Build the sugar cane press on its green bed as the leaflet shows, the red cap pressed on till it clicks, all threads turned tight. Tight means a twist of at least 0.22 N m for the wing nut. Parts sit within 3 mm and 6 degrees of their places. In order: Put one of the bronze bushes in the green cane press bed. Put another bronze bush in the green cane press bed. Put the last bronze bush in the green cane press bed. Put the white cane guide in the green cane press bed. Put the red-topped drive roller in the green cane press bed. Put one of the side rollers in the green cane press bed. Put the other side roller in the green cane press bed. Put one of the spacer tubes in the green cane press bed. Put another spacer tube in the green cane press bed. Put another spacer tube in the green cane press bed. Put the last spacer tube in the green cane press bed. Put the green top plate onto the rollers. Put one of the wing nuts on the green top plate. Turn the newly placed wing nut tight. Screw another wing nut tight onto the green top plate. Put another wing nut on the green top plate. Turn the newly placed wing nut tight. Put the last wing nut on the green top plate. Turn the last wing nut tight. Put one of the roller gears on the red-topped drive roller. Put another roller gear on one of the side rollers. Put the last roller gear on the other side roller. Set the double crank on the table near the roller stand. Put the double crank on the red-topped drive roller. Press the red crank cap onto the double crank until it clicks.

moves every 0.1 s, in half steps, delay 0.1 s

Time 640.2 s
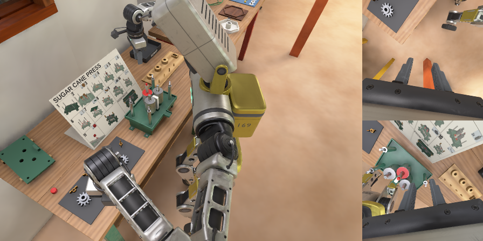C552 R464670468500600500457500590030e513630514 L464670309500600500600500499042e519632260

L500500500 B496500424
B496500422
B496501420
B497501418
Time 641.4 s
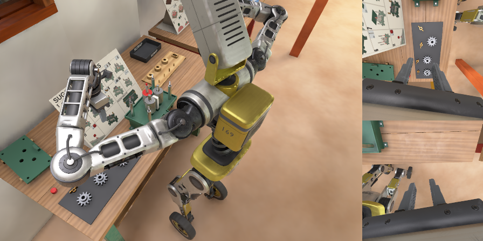C552 R547670501500600500531500595030e614630501 L436670386500600500572500430042e443632313

B496500415
B496500415
B496500416
B496500416
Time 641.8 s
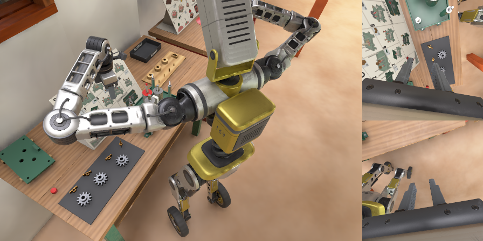C552 R579670497500600500555500584030e643630479 L441670415500600500551500414042e429632342

B496501417
B497501419
B497500421
B496500422
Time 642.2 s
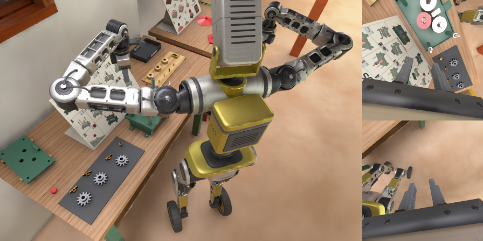C552 R606670485500600501574500567030e664630451 L453670440500600500527500404042e422632374

B496500423
B497500425
L498500499 B497500428
B497501430
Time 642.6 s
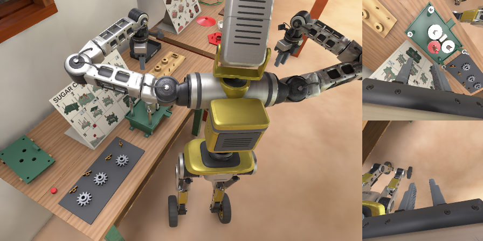C552 R629670468500600500588500548030e678630421 L470670461500600500504500400042e424632403

B497501432
B497500435
B497500438
B497500441
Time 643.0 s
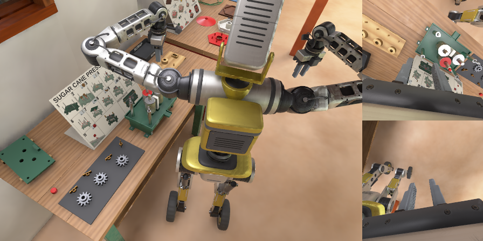C552 R645670450500600500596500529030e683630393 L487670475500600500483500401042e431632428

B497500444
B498500447
B498500450
R499500502 B498500453
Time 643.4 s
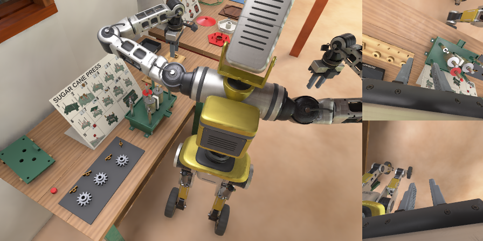C552 R655670432500600500599500512030e683630369 L504670484500600500467500406042e441632448

L498500499 B498500457
B498500460
B498500464
B499500468
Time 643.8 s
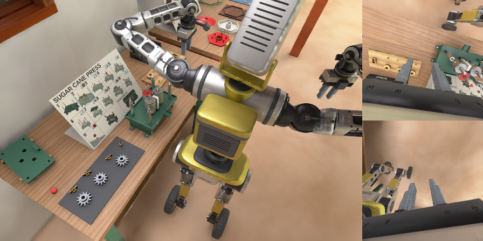C552 R661670417500600500600500499030e680629351 L517670488500600500455500411042e451632461

B499500472
L500500500 B499500475
B499500479
B499500484
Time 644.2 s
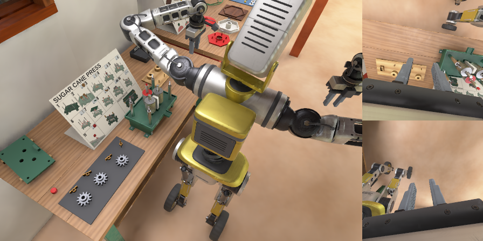C552 R663670407500600500600500491030e677629339 L527670490500600500447500415042e459632470

R499500502 L498500499 B499500488
B499500491
hold
B497500499
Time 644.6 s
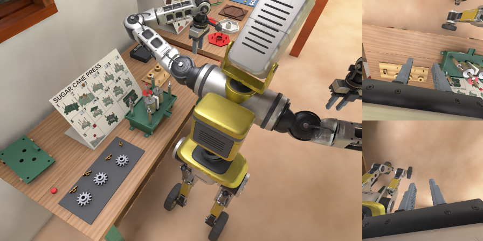C552 R664670403500600500599500487030e675629334 L530670491500600500445500417042e462632473

B488500500
B474500500
B460500500
B450500500
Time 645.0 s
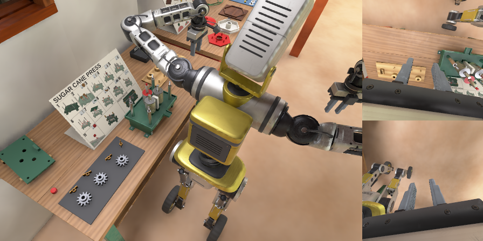C552 R660671397500600500599500487030e672629329 L526671485500600500445500417042e459632468

B444500500
B440500500
B440500500
B443500500
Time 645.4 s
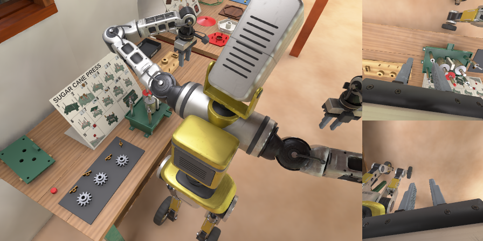C552 R646670376500600500599500487030e658629309 L512670463500600500445500417042e446632448

B449500500
B459500500
B471500500
B484500500
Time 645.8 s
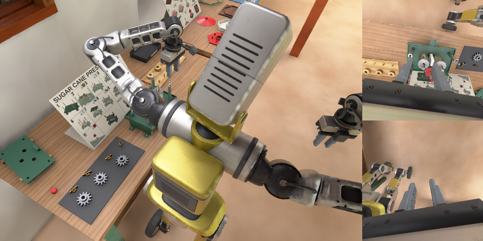C552 R634670358501600500599499487030e646629289 L500670445500600500445500417042e433632429

B495500503
B501500514
B501500529
R499500502 B500500545
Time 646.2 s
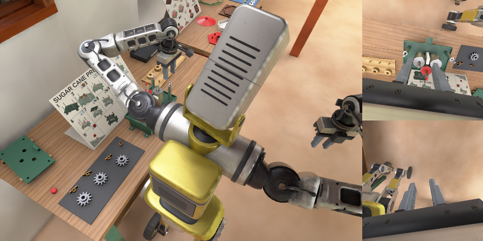C552 R633670360500600500600500490030e645629288 L496670443500600500447500415042e430632424

R497498501 L496500499 B500500557
B500500565
R499500502 B499500567
L498500499 B499500566
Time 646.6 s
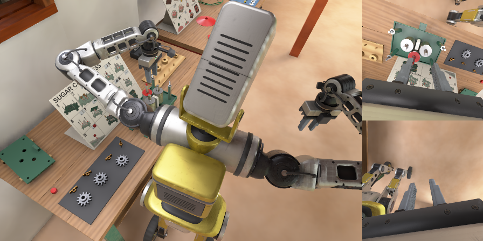C552 R626670380500600500600500508030e650629310 L476670437500600500463500407042e415632408

B500500560
B500500551
L502500501 B500501538
B500500522
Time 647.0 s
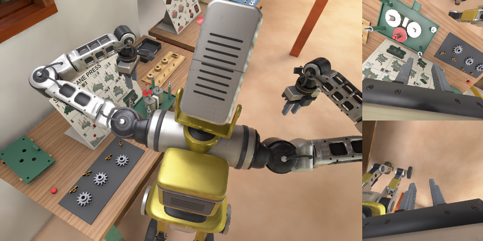C552 R615670397500600500597500525030e652629334 L458671427500600500480500402042e403632387

R501500498 L502500501
hold
R503500499
hold
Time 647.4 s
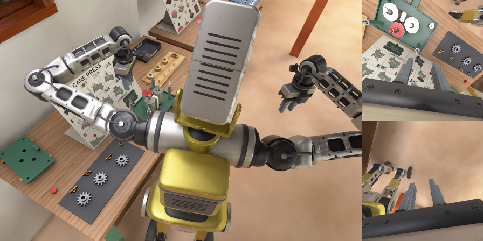C552 R614670399500600500596500527030e651629339 L457670425500600500482500402042e401632382

R500500500 L500500500
hold
hold
hold
L489500496500492500500
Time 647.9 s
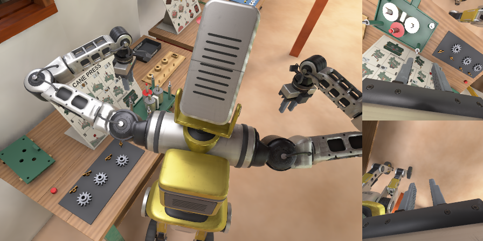C552 R614670399500600500596500528030e651629338 L457670425500600500482500402042e401632382

L478500491500484500482
L464500486500474500500
L455502483500468500500
L451502482500464500500
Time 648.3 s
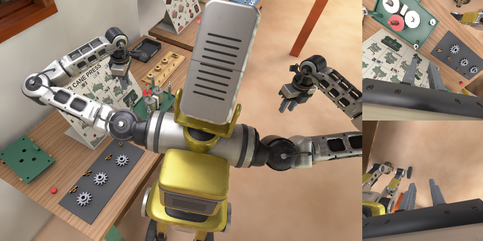C552 R614670399500600500596500527030e651629338 L452670424500600500494500400024e399635378

L449500481500464500500
L449500481500464500500
L449502481500462500500
L449502481500462500500
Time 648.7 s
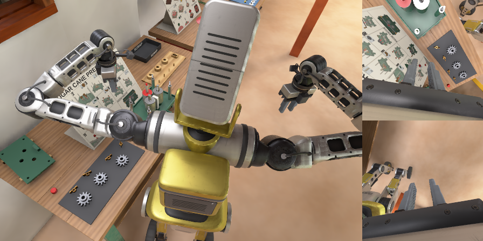C552 R614670399500600500596500527030e651629338 L441671420500600500521500402024e396641369

L449500481499464502500
L449500481499464502500
L449502481500462500500
L447502481500462500500e498512460
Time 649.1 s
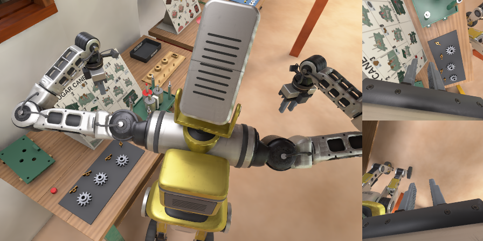C552 R614670399500600500596500527030e651629338 L430671416500600500548500412024e395646360

L447500481500464500500e499502458
L449500481500464500500e500498460
L449502481500464500500e502500463
L449502481499464502500e502498467
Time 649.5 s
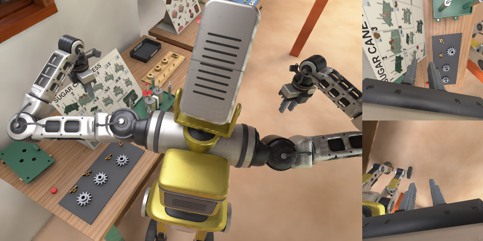C552 R614670399500600500596500527030e651629338 L418671411500600501571500430024e394648351

L450502479497462501500e502492467
L450500479500462500500e504486463
L449500481500464500500e504482463
L449500481500464500500e505476466
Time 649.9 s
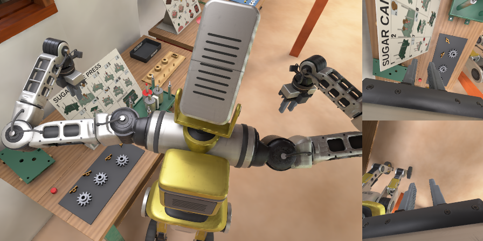C552 R614670399500600500596500527030e651629338 L407671407500600500588500453024e395646342

L449502481500464500500e505472466
Re500498500 L449502481500464500500e507466465
L449502481500464500500e509462471
L449500481502462501500e511460474
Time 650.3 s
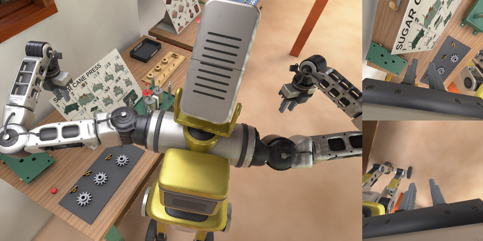C552 R614670399500600500596500528030e652629338 L395672403501600500598499479024e396640335

L449500481501462503500e511462474
L449500481500464500500e510462482
L449502481500464500500
L449506481499464502500
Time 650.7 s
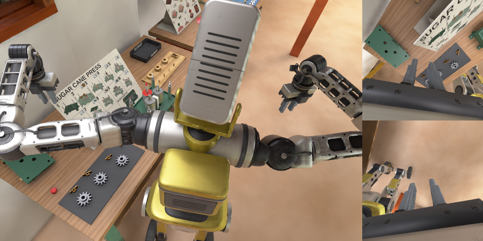C552 R614670399500600500596499527030e651629338 L384672399500600500600500508024e398631330

L449512481500464500500
L447528481500462500500
L449546481500462500500
L453570483500466500500
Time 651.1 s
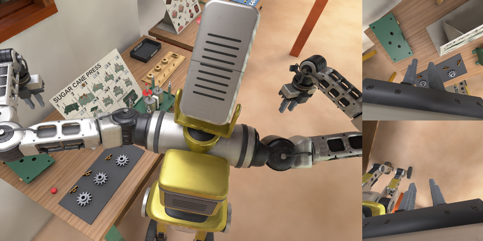C552 R614670399500600500596500527030e651629338 L373675395500600500593500536024e399630328

L459590484499470502500e499516497
L460598487499472502500e494524506
L460598487502472501500
L461598485502472501500
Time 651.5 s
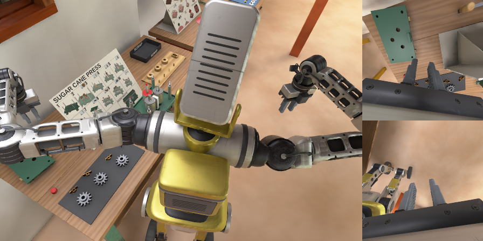C552 R614670399500600500596500527030e651629338 L363693391500600500582500557024e398633329

L461598485500472500500
L462594488500472500500e491526529
L466588489499474502500e490530530
L472574489499480502500
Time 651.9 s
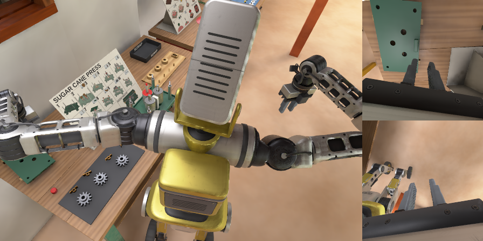C552 R614670399500600500596500527030e652629338 L354715388501600500567499574024e396638334

L479560493501486503500
L489544496502492501500
L494530498500496500500
L498516499
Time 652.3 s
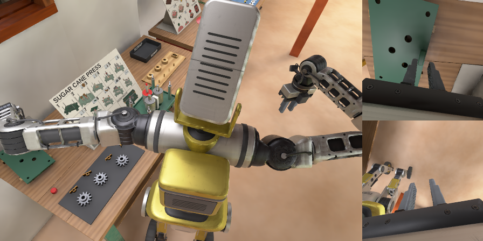C552 R614670399500600500596500527030e651629338 L349729386500600500558500581024e395642340

hold
hold
L501514498
L499530497
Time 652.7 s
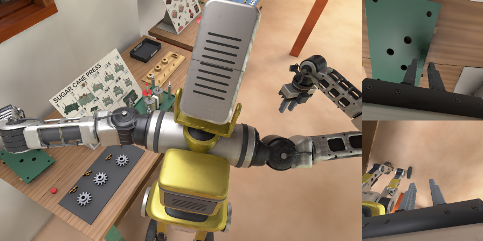C552 R614670399500600500596500527030e651629338 L349731386500600500558500582024e395643342

L498532499
L500526500
L500514500
hold
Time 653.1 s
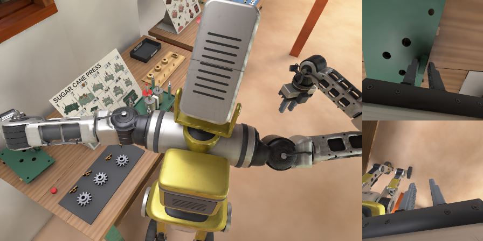C552 R614670399500600500596500527030e651629338 L349738386500600500558500582024e395645345

hold
L500500500500500500476
hold
hold
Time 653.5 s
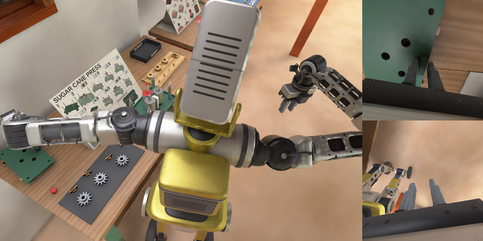C552 R614670399500600500596500527030e651629338 L349738386500600500558500582012e394645345

hold
L500498500
L500482500
L502462501
L510436503499504502500e504482463
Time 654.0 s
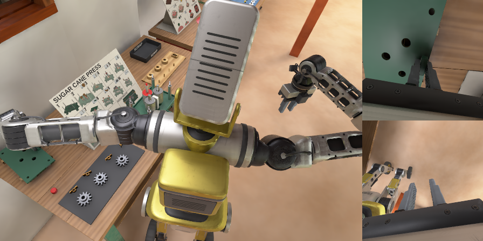C552 R614670399501600500596499528030e652629338 L349736386501600501558499582013e395644344

Re500502500 L520414509499508502500e507478458
L530404512497510501500e509474459
L537402516497512501500
L541402517500512500500
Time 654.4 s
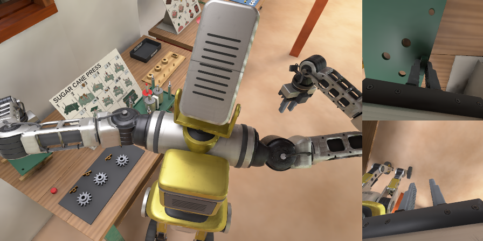C552 R614670399500600500596499527030e651629338 L354718388500600500563500578013e396640335

L542402518500512500500
L542400518500512500500
L542400518500514500500e507482485
L542402518500514500500e505488491
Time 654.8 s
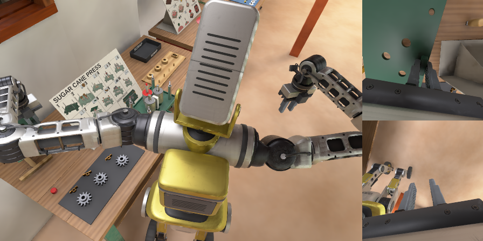C552 R614670399501600500596499527030e651629338 L363696392500600501570499572013e398633330

L548404522499516502500e503488499
L559414526497518501500e500488506
L570428531498522499500e496494513
L582450537500526500500e493498521
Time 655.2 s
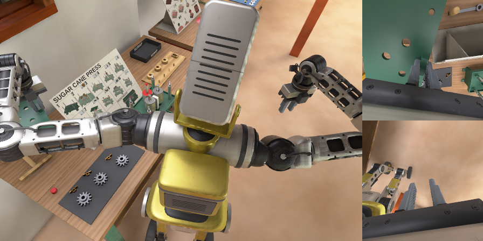C552 R614670399500600500596499527030e651630338 L375677397500600500578500562013e399631329

L591468542500530500500e492502525
L598484542499532502500e490508530
L599494545499532502500
L600498543500530500500
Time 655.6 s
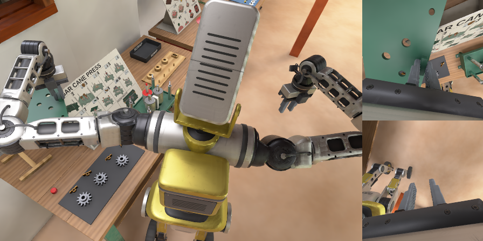C552 R614670399500600500596500527030e651629338 L395672406500600501590500543013e397631334

L598496542500530500500
L598496542499530502500
L599496545499532502500
L599496545500532500500
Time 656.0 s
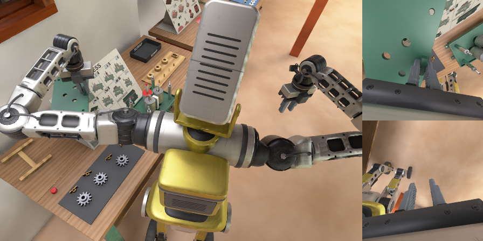C552 R614670399500600500596499527030e651629338 L417672416500600500598500521013e395633346

L598496542500530500500
L596498542499530502500
L598498542501532503500
L598500542501532503500e533532612
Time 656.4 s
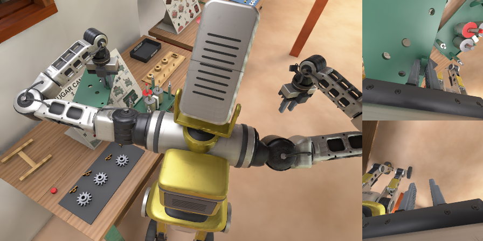C552 R614670399501600500596499527030e651629338 L438672425501600500600499497013e396640368

L596502542501530503500e545526607
L596510542500530500500e549518596
L594518541500530500500e551502584
L590520540501528503500e550484573
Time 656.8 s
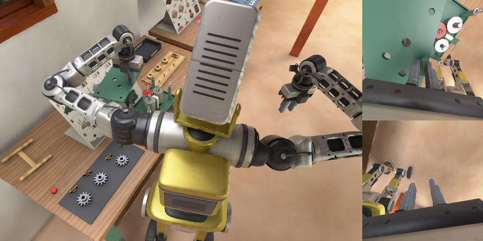C552 R614670399501600500596499527030e651629338 L460674434501600499596499473013e405646391

L582520537503524503500e552486565
L570520531502520501500e545498550
L553520526502516501500
L531518514501510503500
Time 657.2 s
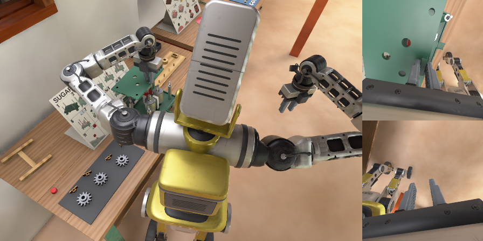C552 R614670399500600500596500527030e651630338 L477680442501600499590499456013e416644405

L515516507501506503500
L503508503
L500500500
hold
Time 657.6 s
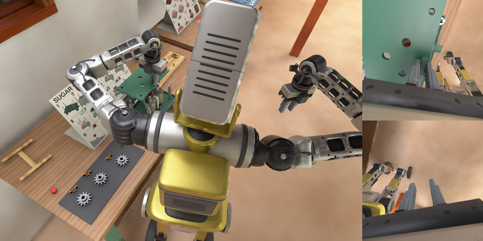C552 R614670399500600500596500528030e651629338 L480683444501600499588499453013e420646409

hold
L500496500503500503500
L503496499
L508496496
L511496493
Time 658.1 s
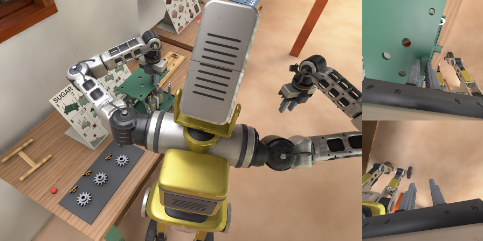C552 R614670399500600500596500527030e651629338 L481684443500600500588500453013e420646409

L509498492501500504500
L508498494
L508498494
L508498494
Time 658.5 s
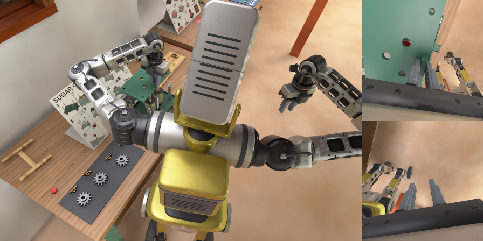C552 R614670399500600500596500527030e651629338 L483684442499600500588501453013e421646410

L510498495503498503500
L510496495
L511496493
L509498492
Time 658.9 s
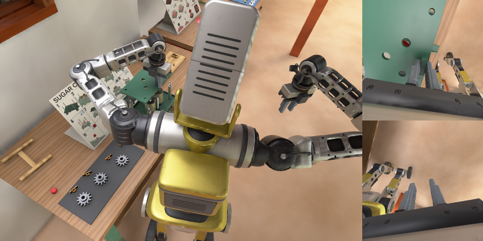C552 R614670399500600500596500527030e651629338 L485684441499600501589501454013e422646411

L508498494
L508498494
L508498494
L508498494
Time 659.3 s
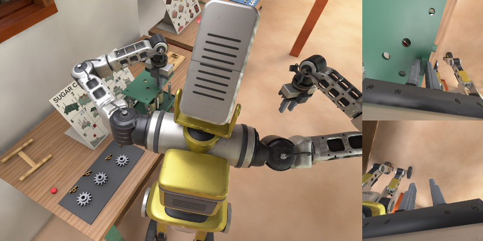C552 R614670399500600500596500527030e651629338 L487685440499600501589501454013e423647411

L505502497
L503506499
L500506500
L500506500
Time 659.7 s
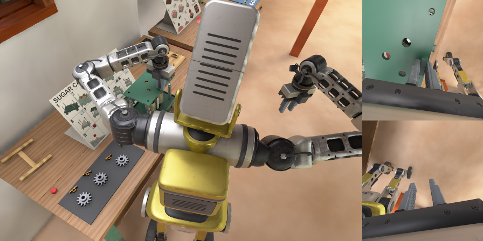C552 R614670399500600500596500527030e651629338 L488686439499600501589501454013e424647412

L498506499
L498506499
L500506500
L500506500
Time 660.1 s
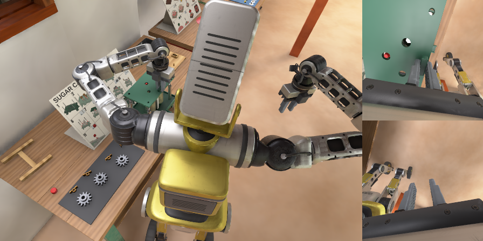C552 R614670399500600500596500527030e651629338 L488689439499600501589501454013e423648411

L500506500
L500506500
L500506500503500503500
L498506499
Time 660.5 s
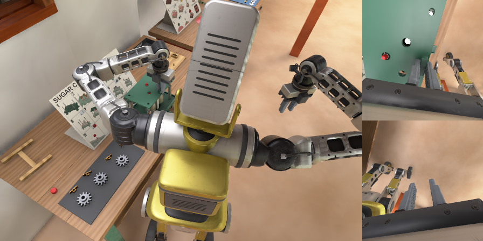C552 R614670399500600500596500527030e651629338 L488691439499600501589501454013e423649411

L498506499
L500506500
L500508500
L500508500
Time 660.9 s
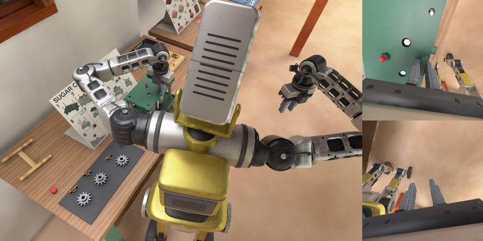C552 R614670399500600500596500527030e651629338 L488693439499600501589502454013e423650411

L500506500
L500504500
L498506499
L498506499
